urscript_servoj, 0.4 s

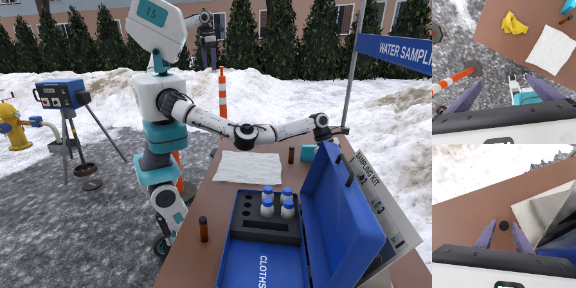R joints 62 47 -45 51 -142 83 -118, 595 -605 87, 18 -40 -90, -92 -40 0, 46. L joints 157 33 -125 87 142 -104 42, 386 213 465, 0 0 -100, 0 -100 0, 128. Torso joints 389. Base. Camera -165 -1213 667, 34 85 -42, 92 -39 -5
servoj([1.0772, 0.8242, -0.7889, 0.8959, -2.4807, 1.4405, -2.0586]) # right
rq_move(162) # right
servoj([2.7488, 0.5763, -2.1869, 1.5110, 2.4724, -1.8078, 0.7347]) # left
rq_move(0) # left
set_torso([0.389])
set_base([0.000, 0.000, 0.0000])

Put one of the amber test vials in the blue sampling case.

servoj([1.0717, 0.8211, -0.7914, 0.8862, -2.4808, 1.4271, -2.0584]) # right
rq_move(179) # right
set_base([0.000, 0.000, 0.0001])
